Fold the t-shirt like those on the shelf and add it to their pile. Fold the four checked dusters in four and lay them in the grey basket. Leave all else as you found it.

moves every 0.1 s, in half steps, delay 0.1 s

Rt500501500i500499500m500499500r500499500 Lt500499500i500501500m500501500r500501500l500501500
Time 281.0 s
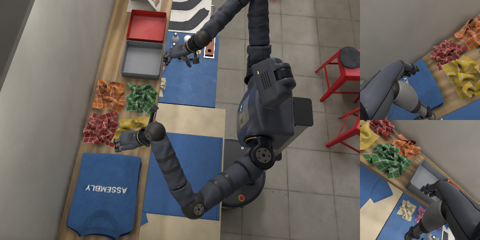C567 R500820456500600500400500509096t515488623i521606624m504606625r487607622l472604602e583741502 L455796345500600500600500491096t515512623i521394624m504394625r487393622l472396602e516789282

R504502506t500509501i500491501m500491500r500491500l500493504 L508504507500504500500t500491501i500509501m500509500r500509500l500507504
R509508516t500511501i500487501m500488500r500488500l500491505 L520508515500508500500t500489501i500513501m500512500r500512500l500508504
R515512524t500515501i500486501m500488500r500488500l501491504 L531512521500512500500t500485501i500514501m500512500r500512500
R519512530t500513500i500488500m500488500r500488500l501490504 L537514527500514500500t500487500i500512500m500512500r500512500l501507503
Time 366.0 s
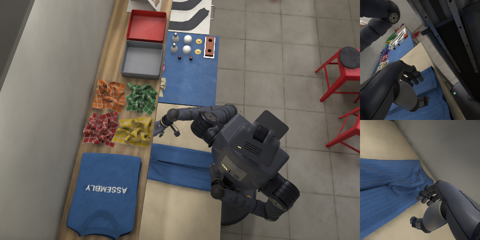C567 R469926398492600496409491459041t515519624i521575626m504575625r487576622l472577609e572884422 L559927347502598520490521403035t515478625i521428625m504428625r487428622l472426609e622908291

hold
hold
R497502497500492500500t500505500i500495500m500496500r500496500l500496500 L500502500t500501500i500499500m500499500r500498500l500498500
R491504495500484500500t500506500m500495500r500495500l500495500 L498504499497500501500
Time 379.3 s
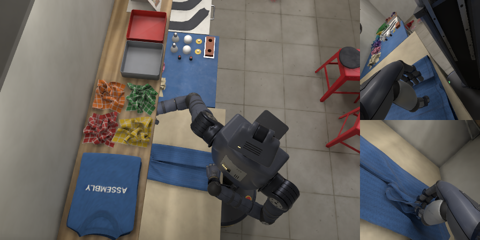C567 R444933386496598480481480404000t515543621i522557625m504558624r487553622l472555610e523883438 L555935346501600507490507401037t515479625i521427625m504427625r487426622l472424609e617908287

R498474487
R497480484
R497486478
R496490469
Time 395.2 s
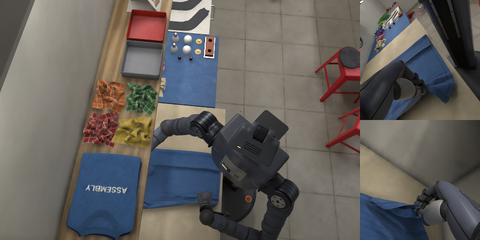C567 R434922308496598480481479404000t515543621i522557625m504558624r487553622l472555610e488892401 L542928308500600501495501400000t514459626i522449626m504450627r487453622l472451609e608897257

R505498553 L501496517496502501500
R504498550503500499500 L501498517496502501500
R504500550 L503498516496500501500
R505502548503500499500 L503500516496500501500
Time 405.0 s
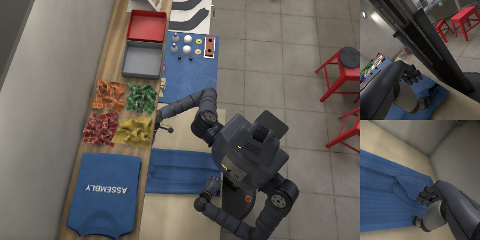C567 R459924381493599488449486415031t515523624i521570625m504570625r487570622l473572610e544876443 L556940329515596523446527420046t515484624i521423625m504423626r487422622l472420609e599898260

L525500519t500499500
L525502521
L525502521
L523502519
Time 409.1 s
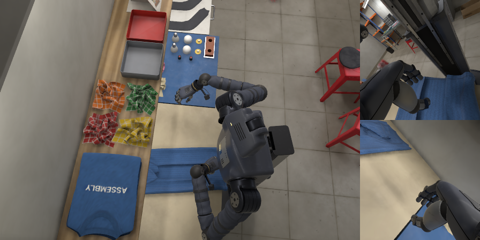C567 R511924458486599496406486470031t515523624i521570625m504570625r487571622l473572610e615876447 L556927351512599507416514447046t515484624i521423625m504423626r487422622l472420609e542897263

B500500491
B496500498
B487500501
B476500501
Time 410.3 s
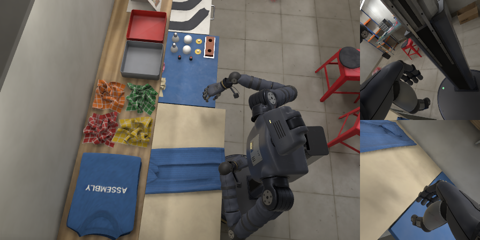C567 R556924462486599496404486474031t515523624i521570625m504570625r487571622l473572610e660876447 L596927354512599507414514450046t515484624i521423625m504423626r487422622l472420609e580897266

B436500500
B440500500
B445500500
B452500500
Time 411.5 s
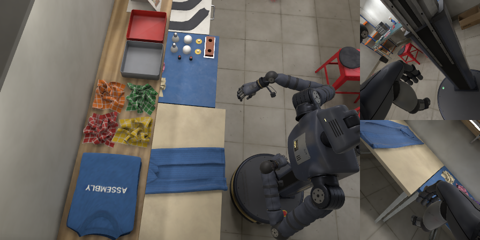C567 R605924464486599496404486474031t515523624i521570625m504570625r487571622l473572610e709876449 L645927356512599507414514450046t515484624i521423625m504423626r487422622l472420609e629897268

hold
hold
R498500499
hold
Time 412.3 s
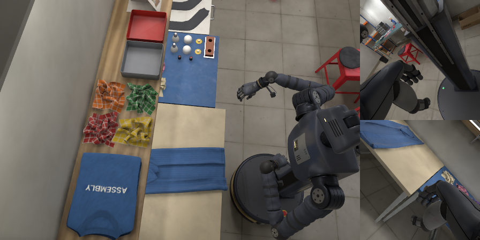C567 R605924463486599496404486474032t515523624i521570625m504570625r487571622l473572610e709876449 L646927356512599507414514450046t515484624i521423625m504423626r487422622l472420609e629897268

R488498479499496502500 L475498493503480497500
R487498477499494504500 L473498493503478497500
R488498475499494504500 L469498492503476497500
R486498474499496504500 L467496491503474497500
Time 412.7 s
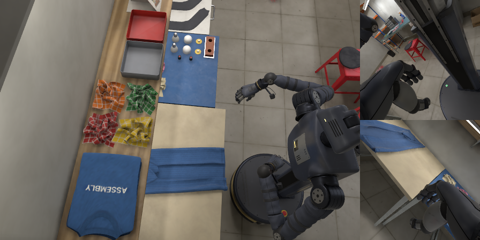C567 R603923459484599495406484471045t515517624i521577625m504577625r487577622l473580610e708877449 L640926355513599510423517439046t515484624i521423625m504423626r487422622l472420609e631896263

R482496471499494504500 L465496490503472497500
R483496469499494504500 L463496490503470497500
R483496469499494504500 L461498489505470498500
R482496466498494506500 L459498490505468498500
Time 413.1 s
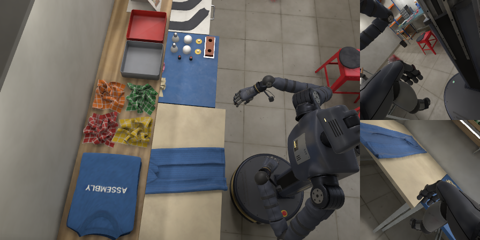C567 R599923453482598494407481467045t515517624i521577625m504577625r487577622l473580610e706879449 L633925353513598516438520424046t515484624i521423625m504423626r487422622l472420609e635893256

R483496464498492506500 L459498490505468498500
R482498466499492504500 L460498488505468498500
R482498466499494504500 L460496488505466498500
R483496464496494505500 L461496489507466498500
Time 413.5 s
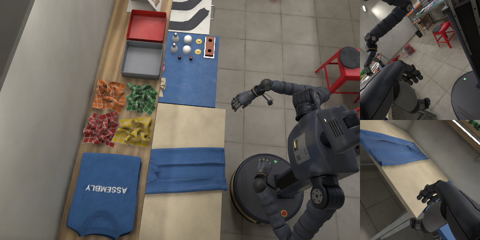C567 R595922445479597492410477462045t515517624i521577625m504577625r487577622l473580610e703881449 L623925351511597522459525412046t515484624i521423625m504423626r487422622l472420609e640891250

R485496463496494505500 L464498488507466498500
R487498464498496506500 L464498488507466498500
R486498466498496506500 L466498488506468500500
R488498466498496506500 L468498489506470502500
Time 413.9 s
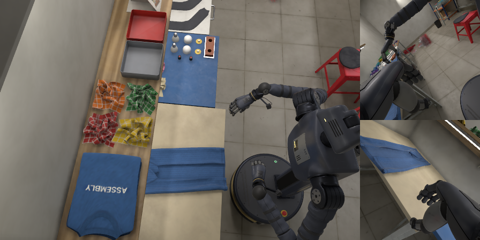C567 R591921437476596489413473459045t515517624i521577625m504577625r487577622l473580610e701884448 L615924349506595529483530406046t515484624i521423625m504423626r487422622l472420609e646889245

R490498467496498505500 L470500490504470501500
R492498468e495516477 L474500491504470499500
R492500468499500504500 L476500490506472500500
R495500466498500506500 L477500488506472502500
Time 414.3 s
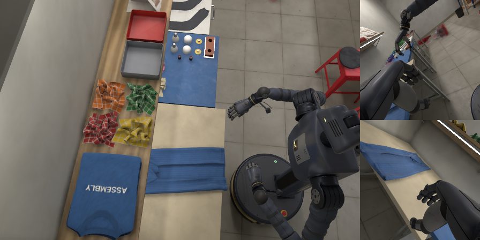C567 R589921430473595487414470458045t515517624i521577625m504577625r487577622l473580610e700887444 L608924347498594533505534406046t515484624i521423625m504423626r487422622l472420609e652887243

R495500465498500506500 L477500488506472502500
R495500465496500505500 L479500488506472502500e540506505
R493500464496500505500 L479500488504470501500e545510511
R494500462498500506500 L479500488504470501500
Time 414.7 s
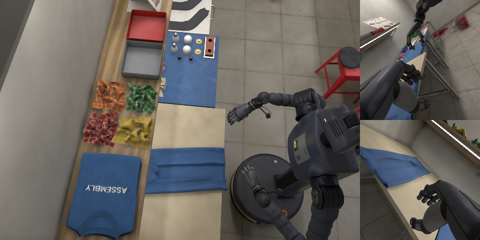C567 R587921422469594485416465459045t515517624i521577625m504577625r487577622l473580610e700890439 L602924344490593537525538411046t515484624i521423625m504423626r487422622l472420609e660887242

R496500463498500506500 L479500488505470504500
R496500463496502505500 L479502488505468504500
R494500462496502507500e502506482 L480500489505468504500
R494500462497500508500e503500497 L480500489505470504500
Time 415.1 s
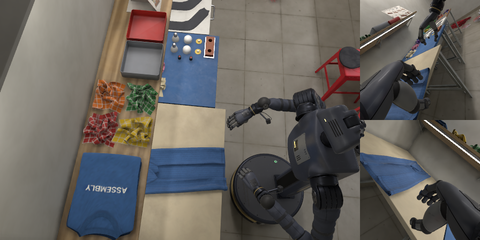C567 R586921414465592483417461460045t515517624i521577625m504577625r487577622l473580610e700892433 L597924342480591536544542421046t515484624i521423625m504423626r487422622l472420609e670890246

R496500463498500506500e503500492 L479500488503470503500
R496500463496502505500e501502490 L479500488503470503500
R495500465496502505500e501500498 L482500490502472505500
R495500465498500506500e499500504 L482500490502472505500
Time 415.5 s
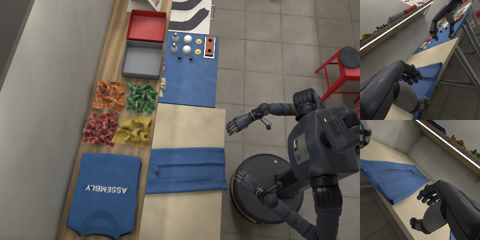C567 R584921405461590481418456462045t515517624i521577625m504577625r487577622l473580610e701892431 L592924339470589534560545434046t515484624i521423625m504423626r487422622l472420609e682894256

R497502465498500506500e499500502 L482500490502472505500
R496502467496502505500e501502492 L484502490503474503500
R496500469496502505500e499504491 L484500490501476503500
R495500471498500506500e497504497 L486500491501478504500
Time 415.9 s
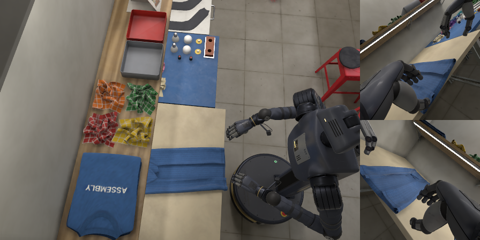C567 R583921398457588480420452464045t515517624i521577625m504577625r487577622l473580610e701893430 L588924336461587529571549449046t515484624i521423625m504423626r487422622l472420609e692897271

R496500473498500506500e496502499 L488500492501478504500
R498500476e498502495 L488500492501480503500
R499500478499500504500e498504493 L487500494501482503500
R498500480e498502495 L489502494501484503500
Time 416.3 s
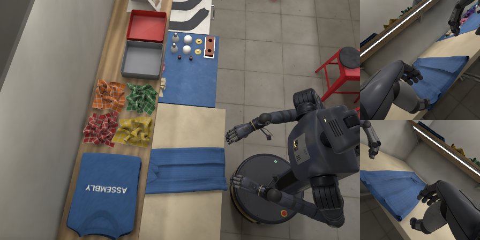C567 R582921391454586479422449465045t515517624i521577625m504577625r487577622l473580610e700893429 L585924334454586522577551462046t515484624i521423625m504423626r487422622l472420609e699898284

R498500482499500502500e497502497 L493500496501488503500
R498500487497502501500e497502501 L494500498501490503500
Re499502502 L496500499
R501500498
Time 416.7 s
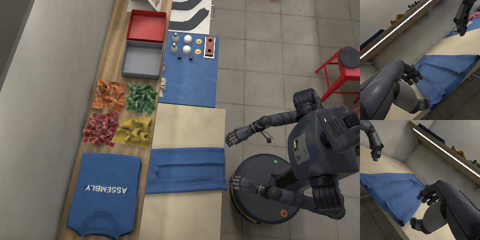C567 R582921388452585479422447466045t515517624i521577625m504577625r487577622l473580610e699894428 L583924333450585519580553471046t515484624i521423625m504423626r487422622l472420609e701897294

hold
hold
R500502500 L500502500
R500510500e499508502 L500510500e501508503
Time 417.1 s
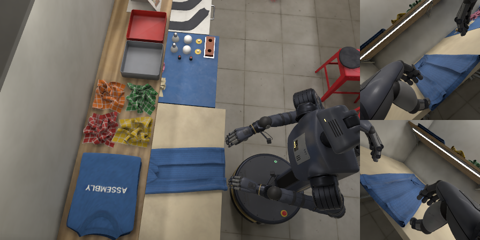C567 R582921387452585479422447466045t515517624i521577625m504577625r487577622l473580610e699894428 L582924333450585518580553471046t515484624i521423625m504423626r487422622l472420609e702898294

R500526500e499526502 L500526500e501526504
R500540500e499540502 L500540500e499540502
R500548500e499544502 L500548500e499544497
R500548500e499542502 L500548500e499542497
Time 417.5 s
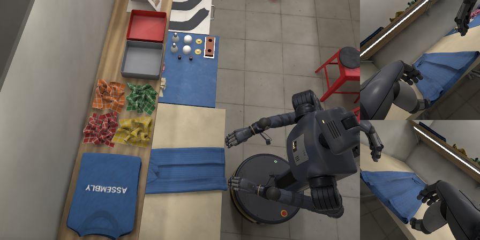C567 R582927387452585478422447466045t515517624i521577625m504577625r487577622l473580610e699899428 L582929333450585518580553471046t515484624i521423625m504423626r487422622l472420609e702902295

R500542500e500540500 L500542500e500540500
R500530500e501540496 L500530500e501540503
Re501524496 L500514500e501524503
Le499506502
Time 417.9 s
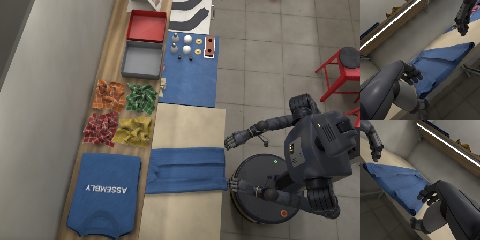C567 R582936387452585478422447466045t515517624i521577625m504577625r487577622l473580610e699908428 L582938333450585518580553471046t515484624i521423625m504423626r487422622l472420609e702912295

hold
hold
hold
R497504497499500502500 L500504500500498500500
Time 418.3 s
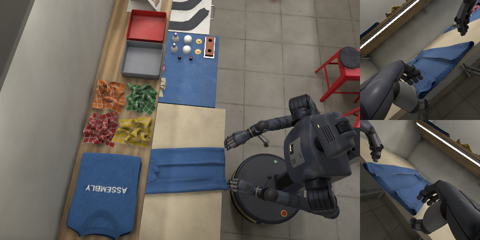C567 R582936387452585478422447466045t515517624i521577625m504577625r487577622l473580610e699909428 L582939333450585518580553471046t515484624i521423625m504423626r487422622l472420609e702912295

R494506494499502502500 L503508499499498502500
R491508490499504502500e496506488 L504510499501498503500
R489508488499506504500e496506488 L504512499501496504500
R489508488499506504500e496506480 L503514499501496504500
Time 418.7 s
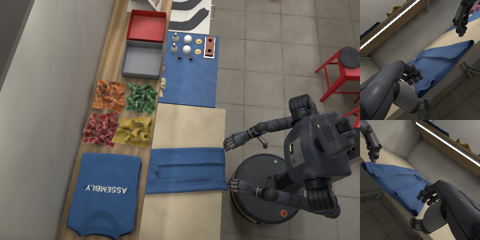C567 R580937386450584479422446468045t515517624i521577625m504577625r487577622l473580610e699910427 L583940333449584518579554473046t515484624i521423625m504423626r487422622l472420609e703912295

R489508490499506504500e499508472 L504514499501496503500
R487510487499506504500 L505514498501496503500
R489512488499506504500 L503514497501496504500
R489510490499506504500 L503512499501496504500
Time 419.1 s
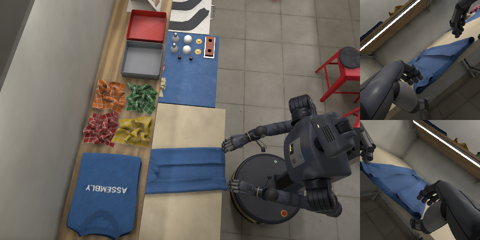C567 R577939383447582481423443472045t515517624i521577625m504577625r487577622l473580610e698911421 L584943332446582517579557475046t515484624i521423625m504423626r487422622l472420609e705911297

R490510492499504504500 L503512499501496503500
R493510496 L502510501
R495512496500502500500 L500508500
R496512499 L498506499
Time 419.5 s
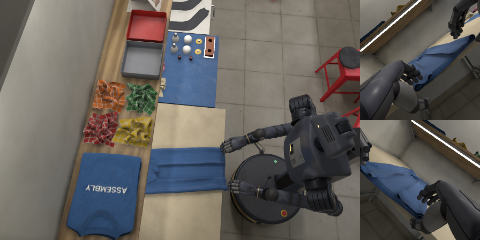C567 R575942382444581481423441474045t515517624i521577625m504577625r487577622l473580610e697912418 L584946332444581516578558477046t515484624i521423625m504423626r487422622l472420609e706910298

R498512499 L496506501
R498514499 L490504503
R498514499 L486502504
R497514501 L484502503
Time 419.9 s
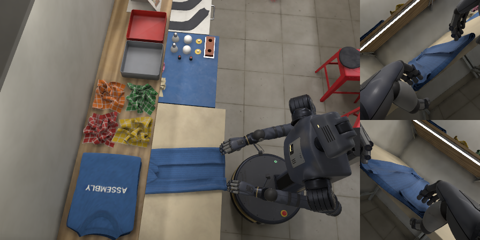C567 R575945382444581482423442475045t515517624i521577625m504577625r487577622l473580610e696913417 L582947333444581516578558477046t515484624i521423625m504423626r487422622l472420609e704911298

R498514499 L484504503
R500512500 L484502503
R500510500 L484500503
R500510500 L487502502
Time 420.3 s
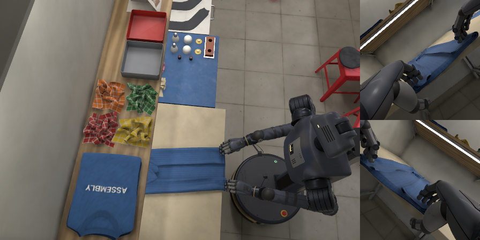C567 R575947382444581482423442475045t515517624i521577625m504577625r487577622l473580610e696913418 L579947333444581516578558477046t515484624i521423625m504423626r487422622l472420609e701913299

R498508499 L491502501
L496500501
hold
hold
hold
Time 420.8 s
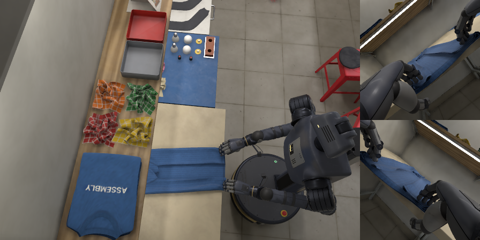C567 R574949381444581482423441475045t515517624i521577625m504577625r487578622l473580610e695913418 L577947334444581516578558477046t515484624i521423625m504423626r487422622l472420609e699914300

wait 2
L497500501t500497500i500501500m500501500r500506500l500506500
L497498501t500492499i500504500m500503499
L496498501t500499500i500501500m500501500r500506500
L496498501t500493499i500504499m500503499r500504500l501503500
L496498501t500499500i500503500m500503500r500502500
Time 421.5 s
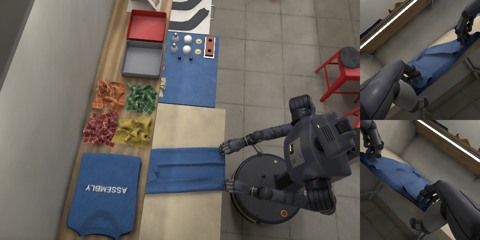C567 R574949382444581482423441475045t515517624i521577625m504577625r487578622l473580610e695913418 L577947334444581516578558477039t515479624i521425625m504425625r487428622l472426609e699914300

L497496501t500497500i500504500m500505500r500504500l500504500
L497496501t500498501i500503501m500504501
L495496502t500497500i500504500m500505500r500505500l500505500
L495496502501500503500t500497500i500505500m500505500r500503500
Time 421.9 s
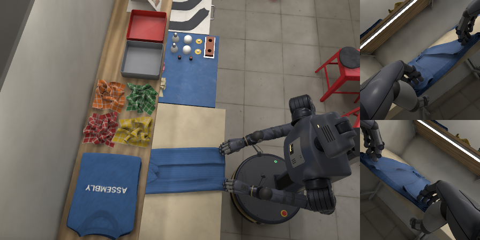C567 R574949381444581482423442475045t515517624i521577625m504577625r487578622l473580610e695913418 L576947334444581516578558477033t515477624i521429625m504429625r487432622l472429609e698915300

L496498501t500496500i500506500m500506500r500504500l500505500
L496498501500500500500i500505500m500505500r500503500
Lt500496500i500505500m500505500r500505500l500505500
L497496501t499496500i500505500m500506500r500505500l500506500
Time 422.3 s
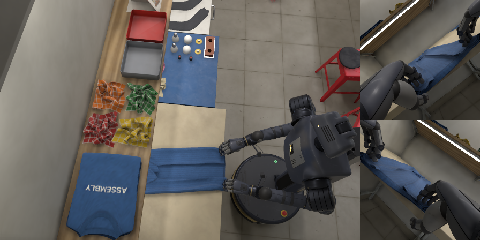C567 R574949381444581482423442475045t515517624i521577625m504577625r487578622l473580610e695913418 L575946334444581516578559478023t516473624i521435626m504435626r487436622l472434609e697915301

L496496501t499496500i500505500m500505500r500505500l500506500
L496496501t500496500i500505500m500506500r500505500l500506500
L496498501t500496500i500506500m500506500r500505500l500506500
L497498501t500495500i500506500m500506500r500505500l500506500
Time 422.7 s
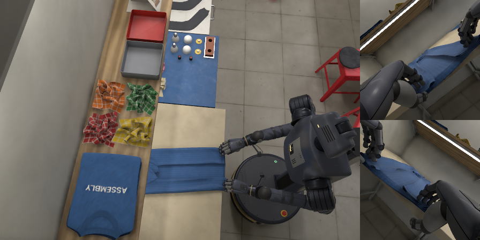C567 R574949381444581482423442475045t515517624i521577625m504577625r487578622l473580610e695913418 L574945334444581516578559477012t515468624i521441626m504441626r487442622l472441609e697915301

Lt500495500i500506500m500506500r500506500l500506500
Lt500495500i500506500m500506500r500506500l501506500
L500500500t500495500i500506499m500506500r500506500
Lt500495500i500506498m500505499
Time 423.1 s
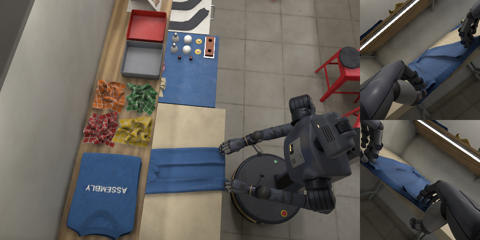C567 R574949382444581482423442475045t515517624i521577625m504577625r487578622l473580610e695913418 L574945335444581516578559477000t515463624i521448626m504449626r487449622l472448610e696915301

Lt500495500i500504499
Lt500494500
Lt500493499
Lt500493499i500502499
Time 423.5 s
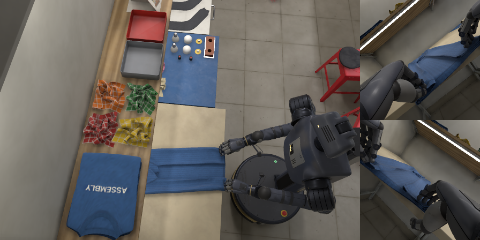C567 R574949382444581482423442475045t515517624i521577625m504577625r487578622l473580610e695913418 L574945335444581516578559478000t515460625i521450626m504453625r487453622l473451610e696915301

R500502500 Lt501488495i499507497m501504498
Lt502480491i498511495m501506497
R502502501 Lt503477489i498514494m501507496
R504500501 L504500499
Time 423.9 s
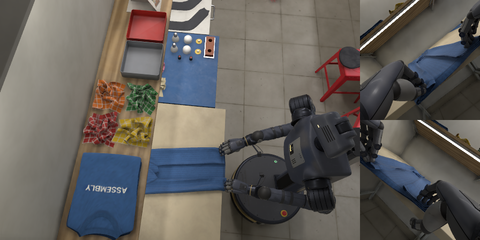C567 R574949382444581482423441475045t515517624i521577625m504577625r487578622l473580610e695913418 L574945335444581516578559478000t515457625i521449625m504453625r487453622l473451609e696915301

R508500501 L506500500
R511500499r500500499 L509498499
R513500498 L511498499
R513500498 L511498499
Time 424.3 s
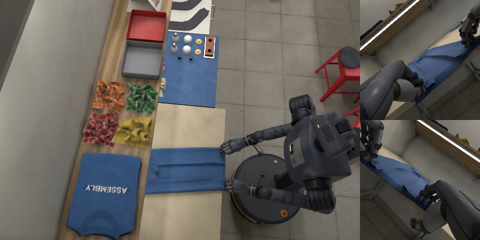C567 R576949382444581482423442475045t515517624i521577625m504577625r487578622l473580610e696913419 L575945334444581516578559477000t514456624i521449626m504453625r487453622l473451609e697915301

R513500498 L511498499
R511500498 L511498499m501506497
R509500499r500500501 L509500499
R506500500 L507500498
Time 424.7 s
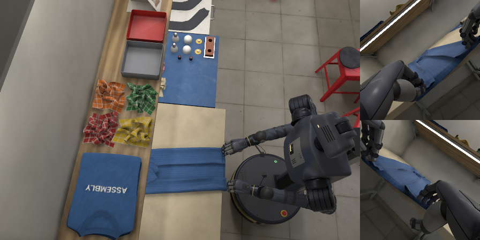C567 R579949381444581482423441475046t515516624i521577625m504577625r487578621l473580610e699911419 L577944334444581516578559478000t514456624i521449626m504453625r487453622l473451609e700914301

R504500499
hold
Lt501496499i500503499m500498499r500497500l500496500
Lt501500500i500501500m500497500
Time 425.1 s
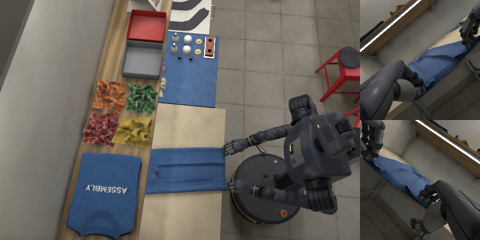C567 R580949381444581482423442475046t515516624i521577625m504577625r487578622l473580610e700911419 L578944334444581516578559478000t514456624i521449626m504453625r487453622l473451609e701913300

Lt500501500i501501500r500497500
Lt500499499i500502499
hold
Lt500497499
